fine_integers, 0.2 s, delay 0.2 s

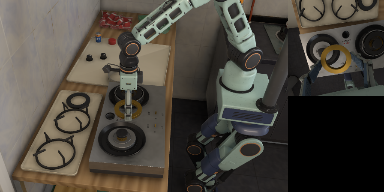R 466 245 996, -1 -1 -100, 18 -98 0, 107. Base. Camera 312 1141 1785, 8 -78 -62, -99 -14 5
46617,24530,99565,31233,2860,-106,10661,0,0,0

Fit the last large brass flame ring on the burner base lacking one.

47580,30914,94912,31296,3122,-64,9699,2,-1,0
